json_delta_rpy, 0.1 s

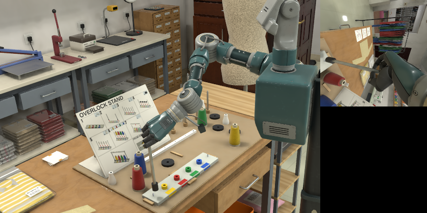R 475 202 257, 72 1 -69, -1 100 0, 1, tips 19 34 106, 19 56 108, 7 45 62, -10 43 56, -22 42 51. Base. Camera -172 1251 941, 44 -80 -40, -89 -46 -6

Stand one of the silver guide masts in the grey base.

{"arm": {"position": {"x": 0.7, "y": -2.1, "z": -1.9}, "rotation": {"roll": -0.1, "pitch": -0.7, "yaw": 0.0}, "grip": 0.00}}
